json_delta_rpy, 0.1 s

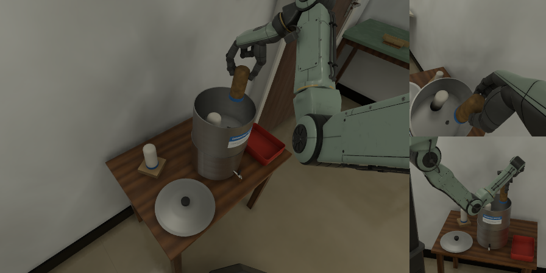R 673 -46 1058, 0 2 -100, 68 73 2, 39, tips 18 28 148, 31 87 149, 8 85 149, -14 51 68. Base. Camera 101 247 1434, 64 -21 -74, -23 -97 7

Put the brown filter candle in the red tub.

{"arm": {"position": {"x": 1.2, "y": -10.4, "z": 4.0}, "rotation": {"roll": 1.6, "pitch": -0.4, "yaw": -6.4}, "grip": 0.21}}
